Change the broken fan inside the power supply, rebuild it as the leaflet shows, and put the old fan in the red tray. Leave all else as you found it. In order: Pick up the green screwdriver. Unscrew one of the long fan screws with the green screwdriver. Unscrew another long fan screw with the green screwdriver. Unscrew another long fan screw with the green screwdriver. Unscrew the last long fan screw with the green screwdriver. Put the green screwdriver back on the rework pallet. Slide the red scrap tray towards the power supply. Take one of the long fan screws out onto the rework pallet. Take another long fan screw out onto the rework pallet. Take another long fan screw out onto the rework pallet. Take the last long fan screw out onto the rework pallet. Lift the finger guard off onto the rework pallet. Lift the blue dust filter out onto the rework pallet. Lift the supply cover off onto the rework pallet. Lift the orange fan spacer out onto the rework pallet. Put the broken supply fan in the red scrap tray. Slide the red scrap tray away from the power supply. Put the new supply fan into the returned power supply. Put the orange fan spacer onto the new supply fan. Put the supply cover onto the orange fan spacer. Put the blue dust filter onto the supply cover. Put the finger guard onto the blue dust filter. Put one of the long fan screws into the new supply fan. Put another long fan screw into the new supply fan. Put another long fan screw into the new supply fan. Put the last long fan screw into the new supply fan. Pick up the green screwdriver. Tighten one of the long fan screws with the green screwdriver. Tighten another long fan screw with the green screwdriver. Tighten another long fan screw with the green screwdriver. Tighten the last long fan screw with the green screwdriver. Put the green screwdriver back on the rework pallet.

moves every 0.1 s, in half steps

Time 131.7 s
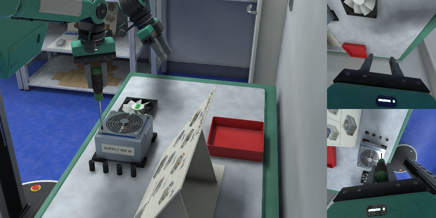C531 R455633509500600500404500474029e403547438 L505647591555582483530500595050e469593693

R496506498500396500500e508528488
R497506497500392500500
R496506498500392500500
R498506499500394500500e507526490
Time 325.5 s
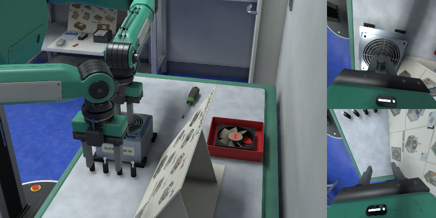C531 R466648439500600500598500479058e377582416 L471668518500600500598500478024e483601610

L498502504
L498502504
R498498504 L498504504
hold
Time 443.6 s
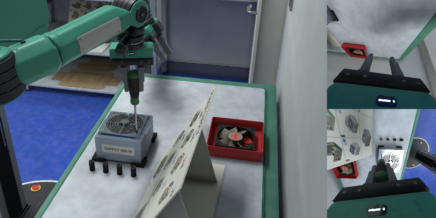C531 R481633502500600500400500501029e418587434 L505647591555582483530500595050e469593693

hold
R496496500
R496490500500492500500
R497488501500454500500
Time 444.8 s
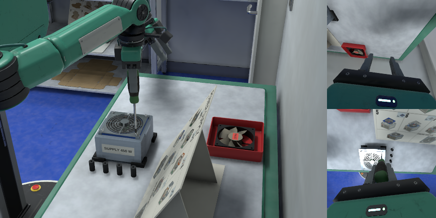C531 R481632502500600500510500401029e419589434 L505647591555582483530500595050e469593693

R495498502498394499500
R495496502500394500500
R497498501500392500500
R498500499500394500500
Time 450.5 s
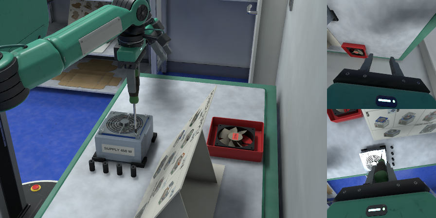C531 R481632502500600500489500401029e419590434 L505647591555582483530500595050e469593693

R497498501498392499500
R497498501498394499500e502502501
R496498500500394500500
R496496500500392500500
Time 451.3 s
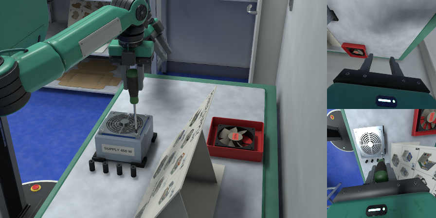C531 R480632502500600500599500486029e419592434 L505647591555582483530500595050e469593693

R496498500500394500500
R496498498498394499500
R498498499498392499500e505500504
R498498499497392501500
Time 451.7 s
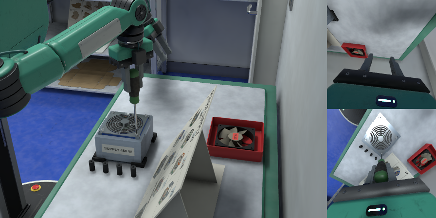C531 R480632502500600500571500570029e419593434 L505647591555582483530500595050e469593693

R498498499497394501500
R498498499500392500500
R496498498500392500500
R496498498498402499500e500498500
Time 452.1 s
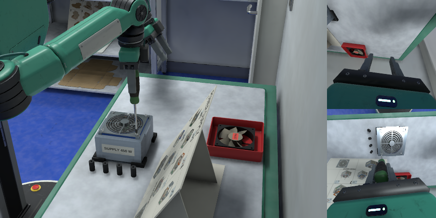C531 R480632502500600500498500600029e419595434 L505647591555582483530500595050e469593693

R497504501498438499500
R497508501500486500500
R497508501500542500500
R498504499500586500500
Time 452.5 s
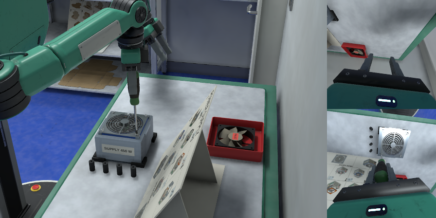C531 R480633502500600500494500600029e419594434 L505647591555582483530500595050e469593693

R498504499500604500500
R498502499500608500500
R498502499500610500500
R498502499500608500500e505494504
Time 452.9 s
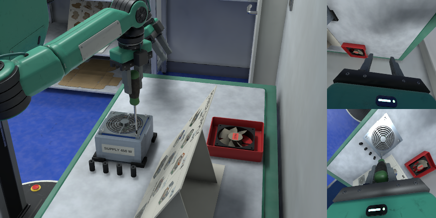C531 R480633502500600501567499574029e419595434 L505647591555582483530500595050e469594693

R498502499500610500500
R498504499500608500500
R498502499499608502500
R498502499499608502500
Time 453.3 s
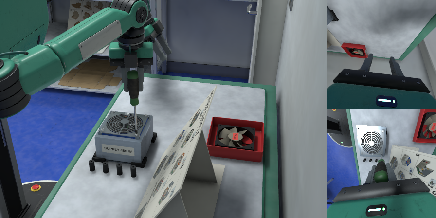C531 R480633502500600501600500490029e419594434 L505647591555582483530500595050e469593693

R498502499499608502500e505490504
R496504498499608502500
R496504498499610502500
R496502498499608502500
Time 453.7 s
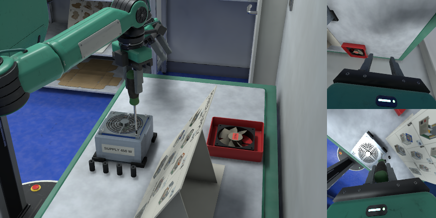C531 R481633502501600501569500427029e418592434 L505647591555582483530500595050e469593693

R498502499499608502500
R498504499499608502500
R496502498499608502500e505492504
R496502498499608502500
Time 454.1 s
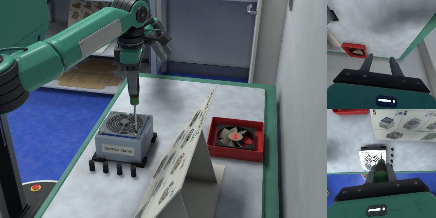C531 R481633502501600500493500400029e419591434 L505647591555582483530500595050e469593693

R496504498499608502500
R498504499501608503500
R496502498501608503500
R496502500499608502500
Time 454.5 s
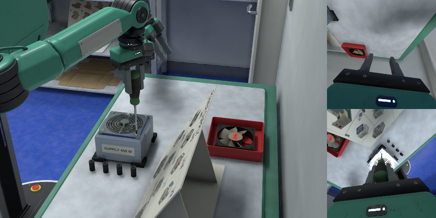C531 R481633502501600500416501445029e418591434 L505647591555582483530500595050e469593693

R496502500500608500500e503490503
R496502500502600501500
R498502499502562501500
R497502501501522503500
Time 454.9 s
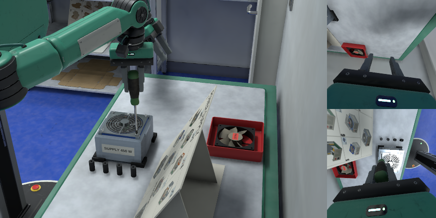C531 R481633502501600500400501499029e418589434 L505647591555582483530500595050e469593693

hold
R497502501
R497502501500498500500
R496496500
R497490501500492500500
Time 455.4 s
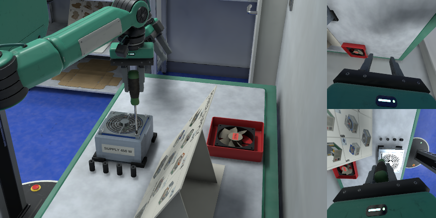C531 R481633502500600500400500501029e418589434 L505647591555582483530500595050e469593693

R497488501500454500500
R497494501500414500500
R497498501500396500500
R497498501498392499500
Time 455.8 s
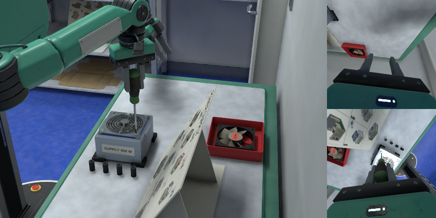C531 R481632502500600500414500449029e419590434 L505647591555582483530500595050e469593693

R497498501498392499500e502502501
R497498501500392500500
R497496501500394500500
R497498501498394499500
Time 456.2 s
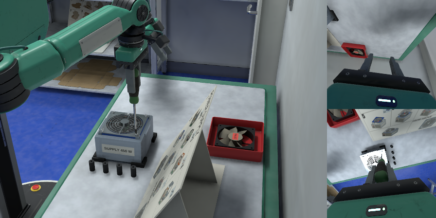C531 R481632502500600500479500402029e419591434 L505647591555582483530500595050e469593693

R497498501498394499500
R497498501500392500500
R497498501500392500500e500498500
R497498501500392500500
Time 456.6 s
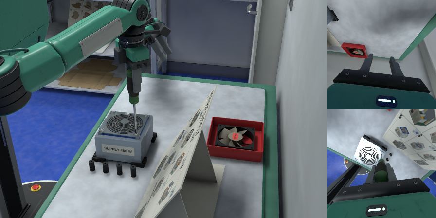C531 R481632502500600500557500418029e419592434 L505647591555582483530500595050e469593693

R496496500498392499500
R496498500498394499500
R496498500500394500500
R498498499500394500500
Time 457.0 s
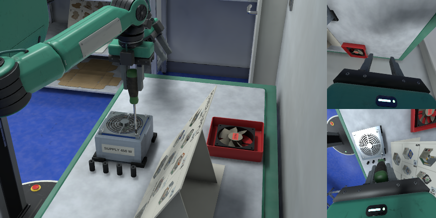C531 R480632502500600500599500485029e419593434 L505647591555582483530500595050e469593693

R498498499500392500500
R496498500497392501500e502498501
R496498500498392499500
R498498499500394500500
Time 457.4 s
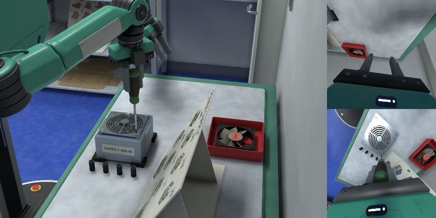C531 R480632502500600500577500563029e419593434 L505647591555582483530500595050e469593693

R498500499499394502500
R498498499498394499500
R498498499498392499500
R496498498500400500500
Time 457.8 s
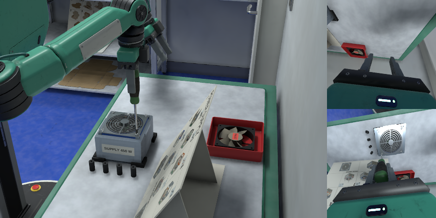C531 R480632502500600500507500600029e419595434 L505647591555582483530500595050e469593693

R497504501500440500500
R497508501498486499500
R497506501500542500500e503496503
R498504499500586500500
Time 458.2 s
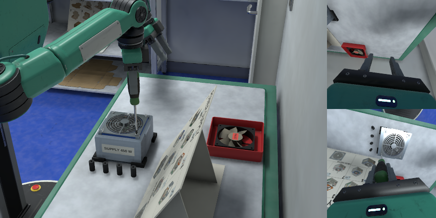C531 R480633502500600500486500599029e419595434 L505647591555582483530500595050e469593693

R498504499500604500500
R498504499500608500500
R498504499500608500500
R498504499500608500500e500498500
